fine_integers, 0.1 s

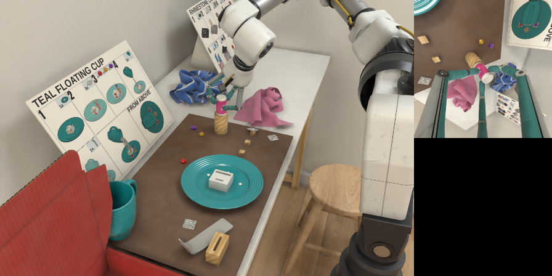R 500 -241 118, 42 -34 -84, 66 -52 54, 30, tips 0 -17 198, 21 9 199, -22 10 199. Base. Camera 106 698 689, 35 -74 -57, -90 -43 0
50031,-24067,11779,23507,11358,3221,3013,0,-1739,19826,2064,936,19949,-2222,994,19907,0,0,0

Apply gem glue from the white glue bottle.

50028,-24068,11784,23508,11360,3220,3725,0,-2345,19882,2417,1234,19948,-2573,1295,19908,0,0,-1
